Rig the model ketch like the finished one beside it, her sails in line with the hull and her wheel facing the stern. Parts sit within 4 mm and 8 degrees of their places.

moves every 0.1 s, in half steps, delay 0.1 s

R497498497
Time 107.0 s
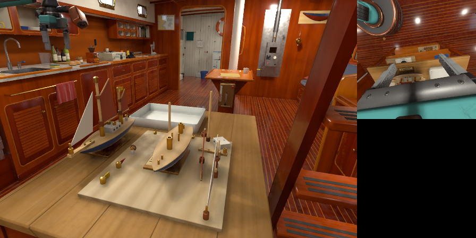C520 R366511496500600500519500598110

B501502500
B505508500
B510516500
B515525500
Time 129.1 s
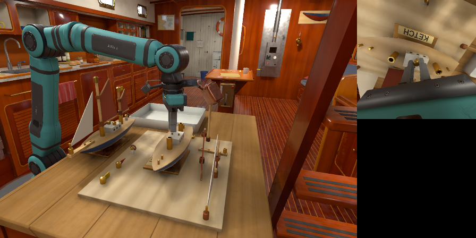C520 R496571416501600500476500597015

hold
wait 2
R496500502
R496504502
R496508502
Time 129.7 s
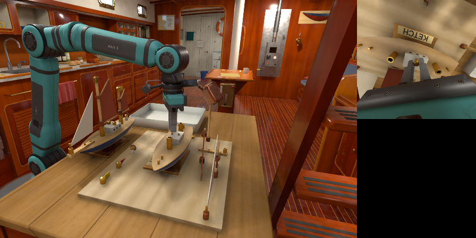C520 R496571416501600500476500597015

R499512502
R499512502
R499512502499502502500
hold
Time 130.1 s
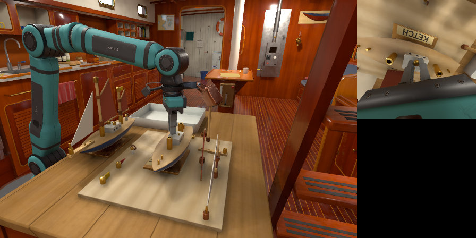C520 R496574416500600500476500597015

hold
R499500502500500500500
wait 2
R499500502500500500513
hold
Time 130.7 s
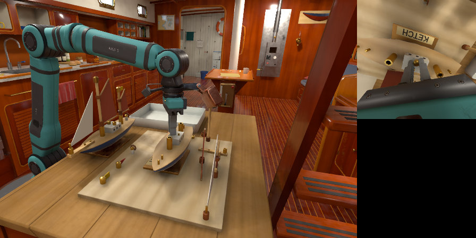C520 R496574416500600500476500597015

hold
hold
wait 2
R499476502
R502456501
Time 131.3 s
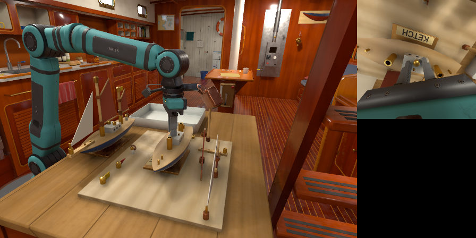C520 R496575416500600500476500597028

R513442506500508500500
R532446511500518500503
R566468523500530500500
R596498535500540500500
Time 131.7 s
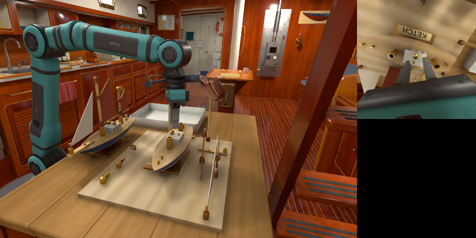C520 R498567417500600500481500598031

R615528546500546500500
R620550550500550500500
R609572551500550500500
R591590547498548499500
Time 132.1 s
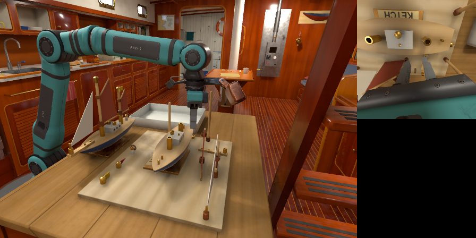C520 R516571423499600500506500600031

R564598535498544499500
R538594523500538497500
R518574512501528498500
R506554505501520498500
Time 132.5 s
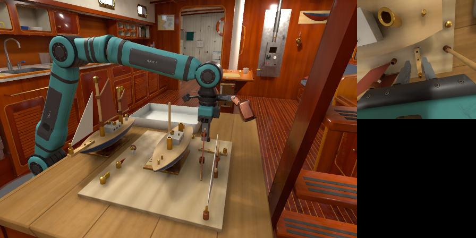C520 R526586428500600500529500596031

R500530503
R499514502500506500500
hold
hold
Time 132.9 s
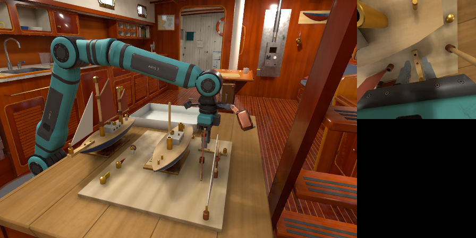C520 R527592429500600500536500593031

hold
R497512500
R497526500
R497534500
R500532500
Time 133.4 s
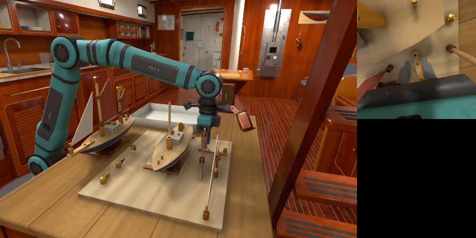C520 R527593429500600500536500593031

hold
R499510502
hold
hold
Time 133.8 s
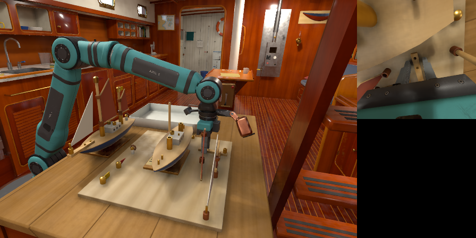C520 R527598429500600500536500593031

hold
R498498499498500499480
hold
hold
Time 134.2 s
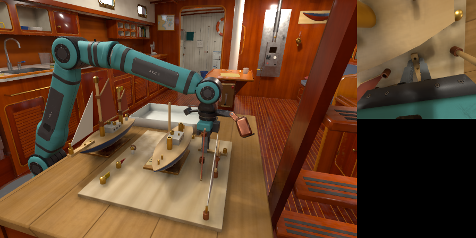C520 R527598429500600500536500593015

R499496502500500500500
hold
R499498502500500500495
R497498500500500500504
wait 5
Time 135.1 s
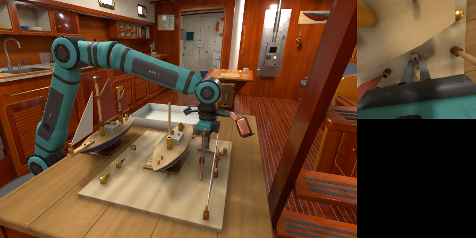C520 R527598429500600500536500593015

hold
R497478500500502500500
R498454499500506500500
R495422496500520500500
R490398490500532500500
R482382480500542500500
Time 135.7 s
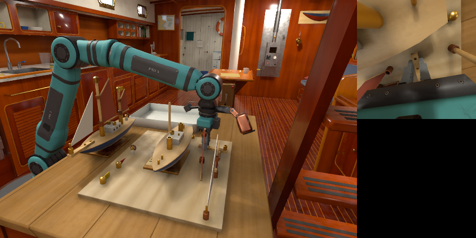C520 R527593428500600500539500592015

R474378471500546500500
R467380462500550500500
R460384454500550500500
R452392445499550502500
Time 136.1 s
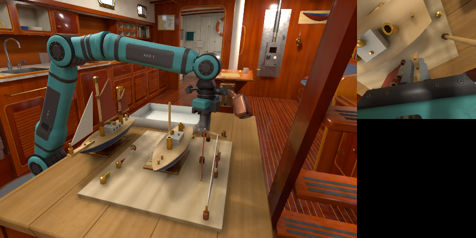C520 R524575425500600500559500580015

R447398436499550502500
R442406429499550502500
R439414424500550500500
R432424418500550500500
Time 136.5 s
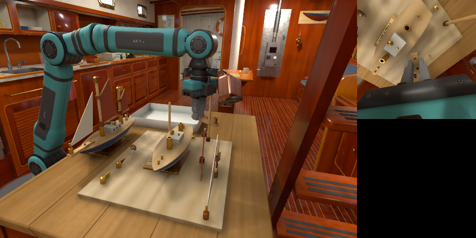C520 R516559415500600500579500561015

R428432415500550500500
R424446409499548502500
R421464407499548502500
R423492405499548502500
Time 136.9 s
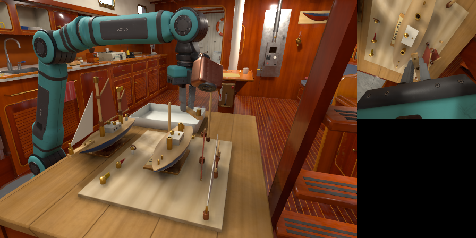C520 R506548402500600501593500538015

R424520409499550502500
R433552421499550502500
R444578436497550500500
R460598454497548500500
